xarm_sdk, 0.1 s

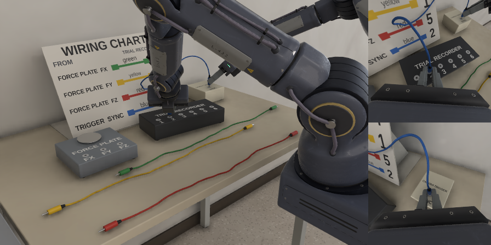R 725 -168 83, 62 35 -70, 50 -87 1, 10. L 597 139 84, 55 -46 -70, -64 -77 0, 11. Base. Camera -212 768 488, 70 -59 -40, -65 -76 -1
right.set_servo_cartesian([725.3, -167.7, 83.3, 179.5, -45.5, 30.5])
right.set_gripper_position(80)
left.set_servo_cartesian([596.7, 138.5, 83.7, -179.9, -45.8, -39.9])
left.set_gripper_position(82)
base.move(0.0, 0.0, 0.0)

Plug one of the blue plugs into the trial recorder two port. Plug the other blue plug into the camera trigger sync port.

right.set_servo_cartesian([725.3, -167.0, 79.0, 179.8, -45.3, 30.3])
right.set_gripper_position(0)
left.set_servo_cartesian([596.6, 138.0, 79.8, -180.1, -45.5, -39.9])
left.set_gripper_position(0)
base.move(-0.1, 0.0, 0.0)
